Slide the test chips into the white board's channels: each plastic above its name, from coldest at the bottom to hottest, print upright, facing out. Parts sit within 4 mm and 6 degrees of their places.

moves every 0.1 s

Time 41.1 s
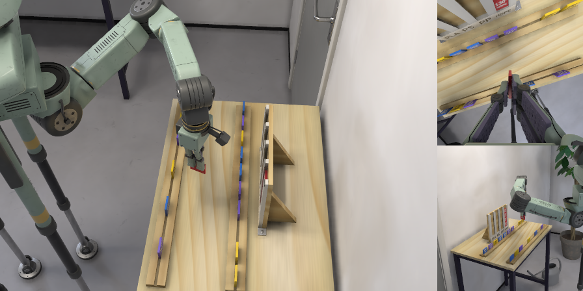C551 R490742433499600500467500406005e458692518

R540472488500450499500e512485475
R540472488500450499500e513489474
R540473488500450499500e512488472
R540474488500450499500e514493470
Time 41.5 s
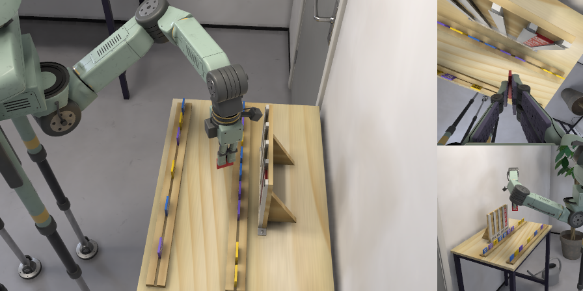C551 R508729428499600500541500409005e463687506

R539475488501452499500e513493467
R540478487500451500500
R539482486500451499500
R534490488501455499500
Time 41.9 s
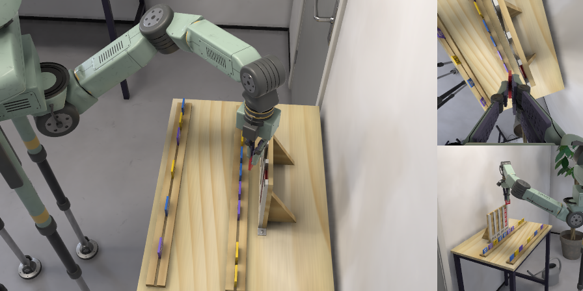C551 R525720422499600500592501461005e468683490

R527499490501461499500
R516508495500475499500
R506511499500489499500
R501508500500496499500
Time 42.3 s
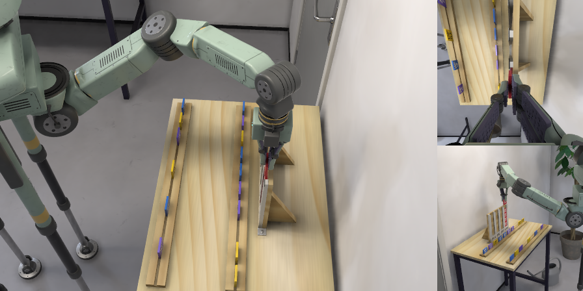C551 R531723420500600500600500492005e470682483

hold
hold
hold
R501503501
R502506502
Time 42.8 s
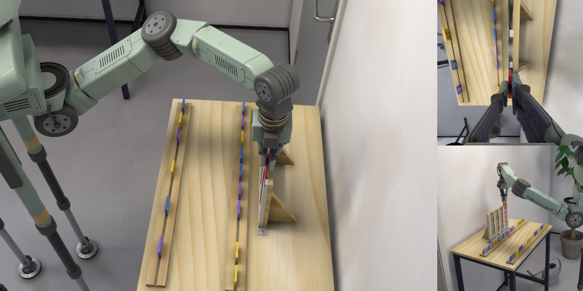C551 R531724420500600500600500492005e470683484

R502512502
R501516500
R500515500
R500512500500500500514
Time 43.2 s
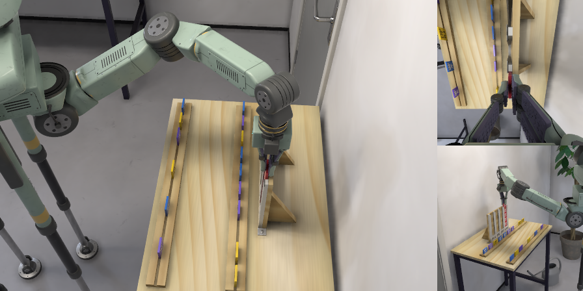C551 R531730420500600500600500492005e471685485

R500506500
R500502500
hold
hold
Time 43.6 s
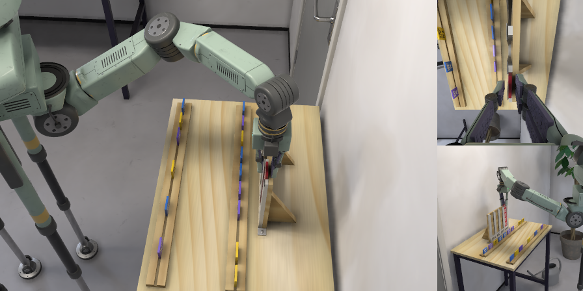C551 R531731420500600500600500492020e471685486

hold
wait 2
R500493500
R499486500
R493485500500502500500
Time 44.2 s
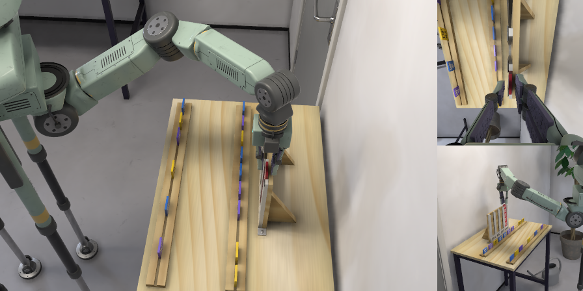C551 R531727420500600500600500491020e471684485

R484490501500507500500e500503509
R474496502500519500500e500510519
R466502502500533500500e497509524
R462506502500542500500e496509524
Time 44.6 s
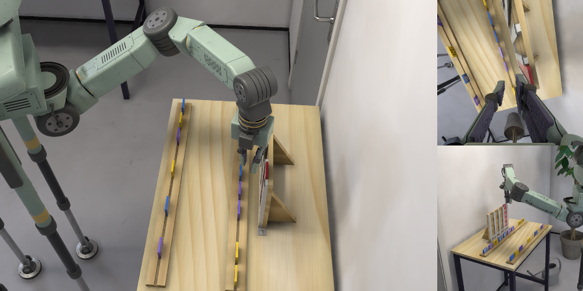C551 R518726421501600500590499456020e470686493

R461510502500548501500e496512523
R463515502500549501500e499516519
R465518502500549501500e498514518
R466522502500550501500
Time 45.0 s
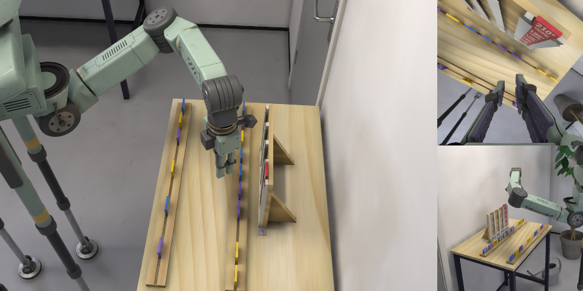C551 R502733422501600500536500407020e468692502

R468524502500549501500
R469525501500549501500
R470526501500549500500e501520510
R470526501500550500500e496509511
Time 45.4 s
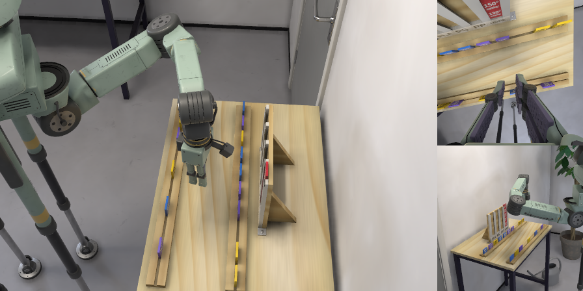C551 R488744422501600500462500408020e468702508

R470525502501549501500e496506510
R469525502500549501500e500516507
R469525502500549501500
R471526502500549500500
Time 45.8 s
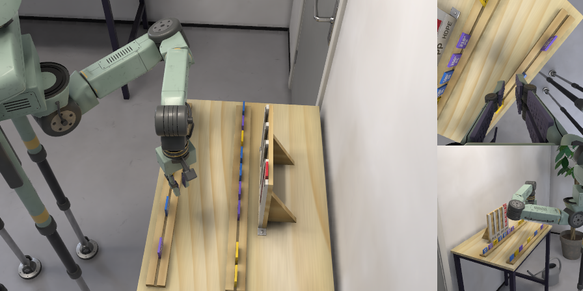C551 R475755423500600500409500459020e468708512

R472528501500547500500
R476529501500537501500
R482528501500525501500
R491523501500512500500
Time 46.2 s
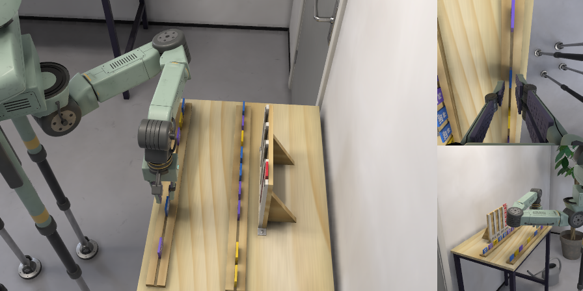C551 R466768424500600500400500507020e469718513

R497516500
R499507500
hold
hold
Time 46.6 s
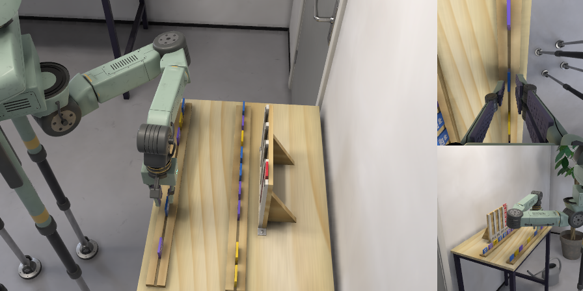C551 R465771424500600500400500508020e469721514

R501509500
R502517501
R502516501
R501510500500500500480e500509502
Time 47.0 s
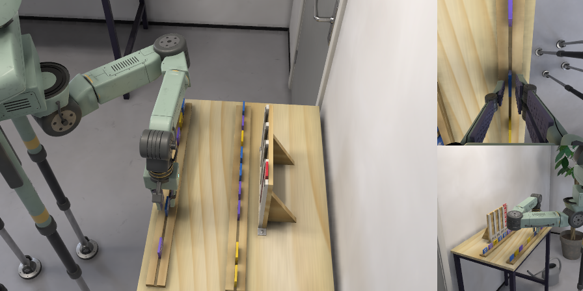C551 R466777424500600500400500508020e469723514

R500505500
hold
hold
hold
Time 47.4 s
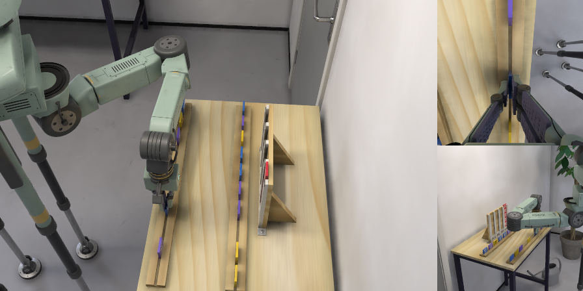C551 R466777424500600500400500508006e469725514

hold
R500498500
R500492500
R500483500500498500500
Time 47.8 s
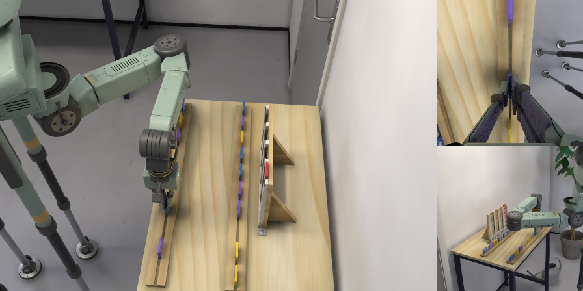C551 R466775424500600500400500507005e469724514

R500472500500491500500
R502463500500482500500
R511460502500468501500
R522461504500456501500
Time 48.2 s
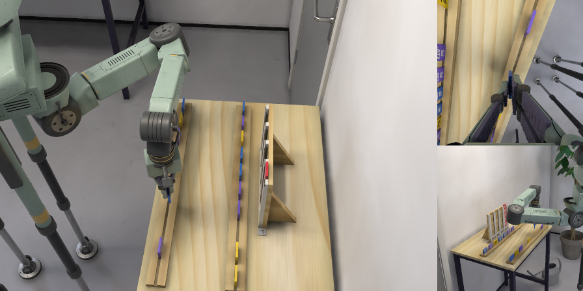C551 R469759425500600500405500470005e468714514

R532466505500452500500
R538469506500451500500e493473500
R541470506500451500500e494475497
R542472506500451500500e494473495
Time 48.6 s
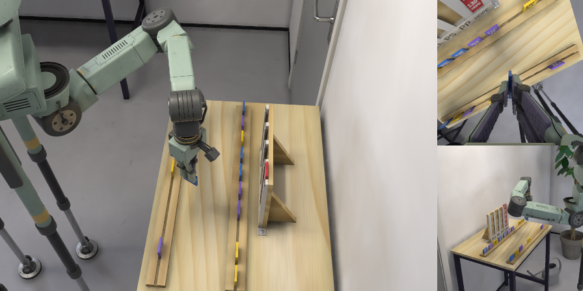C551 R486745427499600500451499413005e465701514

R542473506501451499500e494472492
R540473506501451499500e495473490
R541472507500451499500
R542472507500451499500
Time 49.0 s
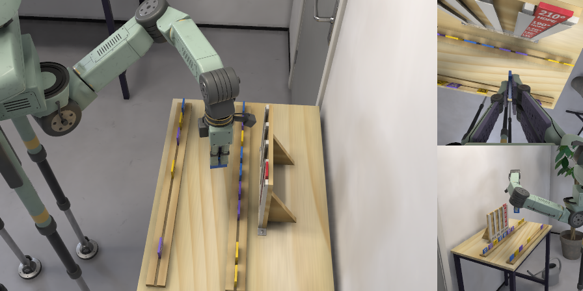C551 R504732430499600500524500403005e462689509

R542473507500451499500e505490483
R541475507501452499500e509495480
R543479508500450500500e507490477
R541482508500452500500e505488476
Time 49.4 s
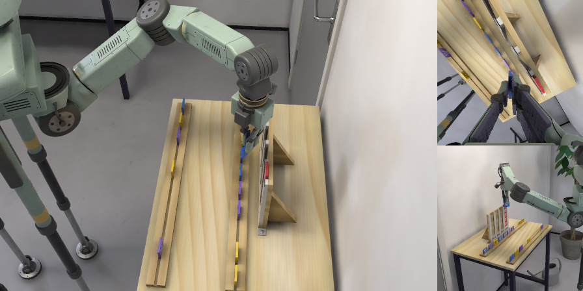C551 R523722434499600499584501445005e465684500

R535490507501455499500
R527500506501461499500
R516508504501474499500
R506511502500489499500
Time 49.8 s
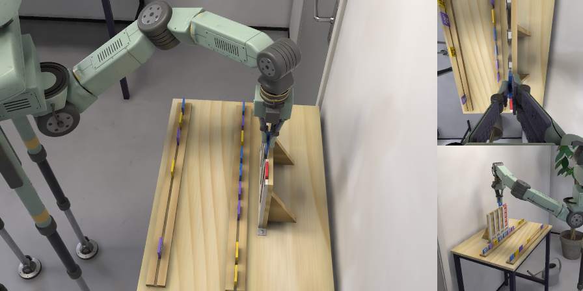C551 R533722436500600500600500491005e467682493

R501507500
R500503500500499500500
hold
hold
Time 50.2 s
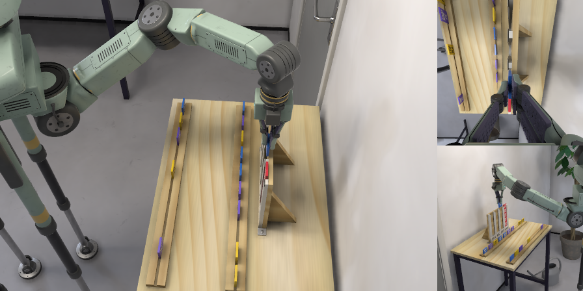C551 R533723436500600500600500493005e467683494

R499504500
R499508500
R500511501
R500514501
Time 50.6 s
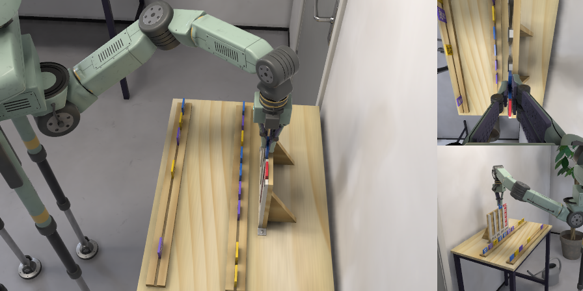C551 R532727436500600500600500493005e467684495

R500513500
R500511500500501500514
R500507500
hold
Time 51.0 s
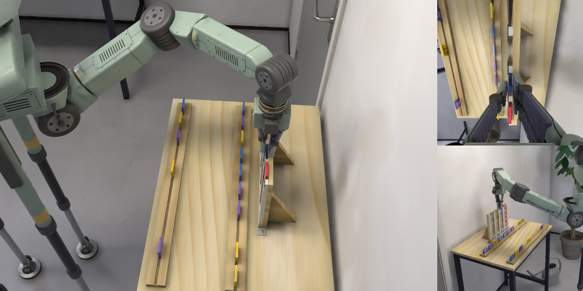C551 R533731436500600500600500492013e467686497

hold
hold
hold
hold
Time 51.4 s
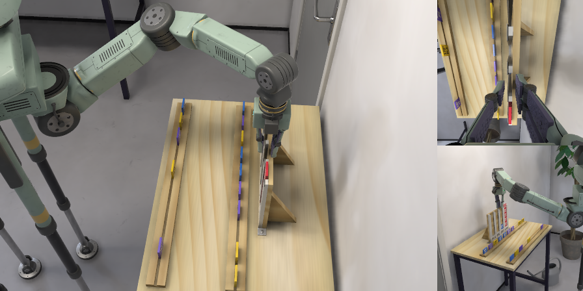C551 R533731436500600500600500492020e467686497

hold
R500493499
R499486500
R494485501e499500502
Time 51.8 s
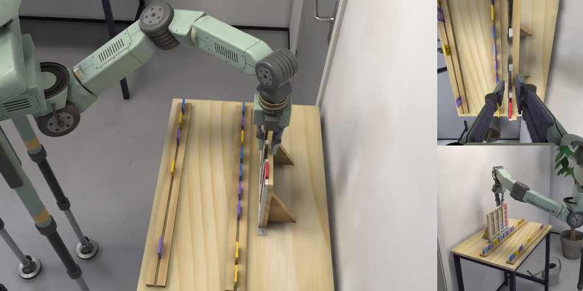C551 R532727436500600500600500492020e467684496

R487489504e498505510
R475496508e491502521
R464502512e483498530
R465509514500499500500e482499530
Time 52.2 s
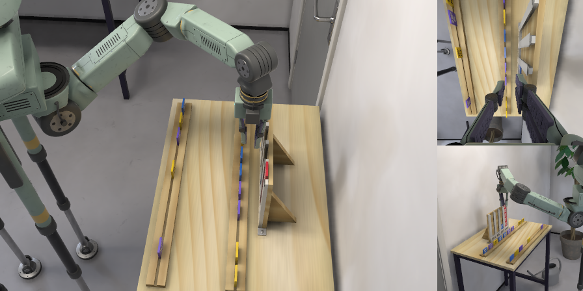C551 R520726440501600500600499492020e463685505

R473516515e485504527
R486528517
R497539520
R505544519
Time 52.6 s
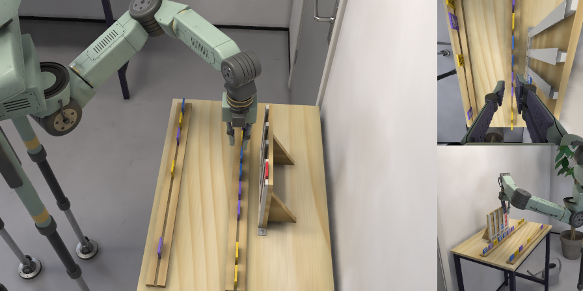C551 R515740448501600500600499493020e458689516

R508547516
R507547511
R505547508
R503542505
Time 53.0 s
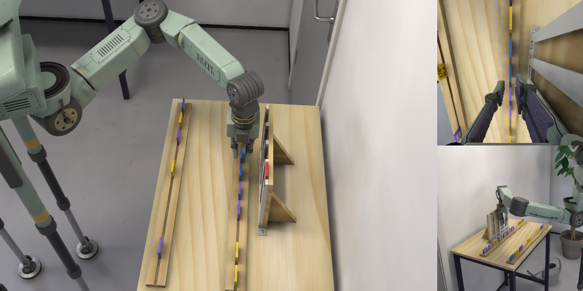C551 R518761452500600500600500493020e458699520

R501536503e504520504
R500525501
R500515500
R500507500
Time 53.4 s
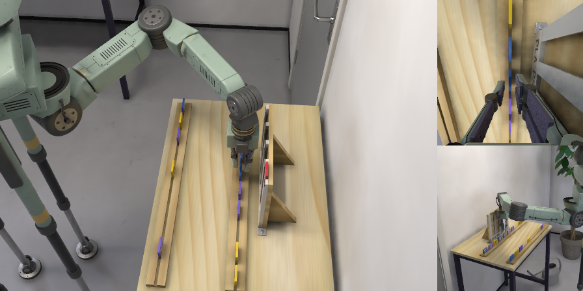C551 R518771453500600500600500493020e460705522

hold
hold
hold
R500508500
R500516500
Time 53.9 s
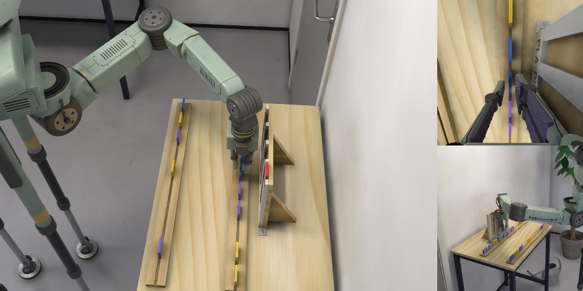C551 R518773453500600500600500493020e460706522

R500516500
R500511500
R500505500
hold
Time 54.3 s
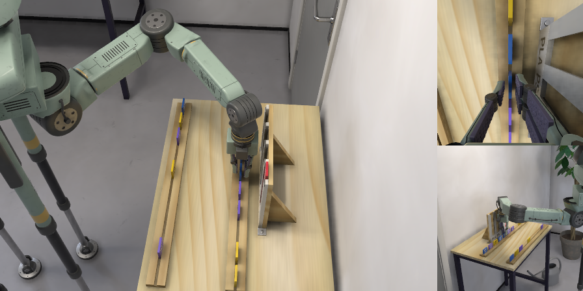C551 R518777453500600500600500493020e460708522

hold
R500500500500500500480
hold
hold
hold
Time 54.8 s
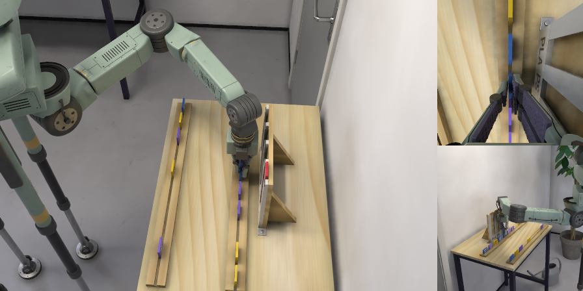C551 R518777453500600500600500493006e460708522

hold
hold
R500495500
R500486500
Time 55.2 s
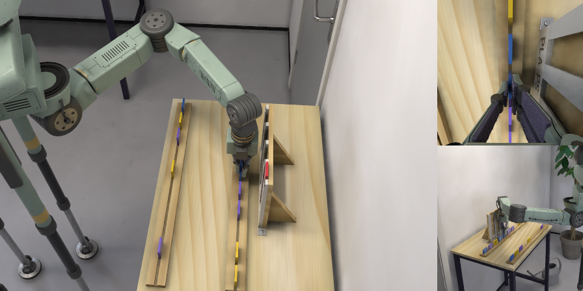C551 R518777453500600500600500493005e460708522

R498473500
R495459500
R494450499
R496447496
